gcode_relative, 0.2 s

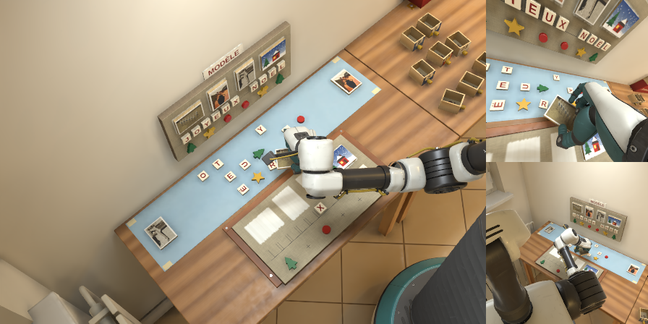R 474 -435 78, 10 -1 -99, -2 -100 0, 32, tips 15 15 111, 16 78 110, 6 45 64, -10 43 57, -22 42 52. Base. Camera 623 213 1298, -2 -48 -88, -98 19 -8

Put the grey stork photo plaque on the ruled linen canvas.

G91 G1 X29.1 Y40.1 Z-1.9 A0.0 B0.0 C10.7 S16.1
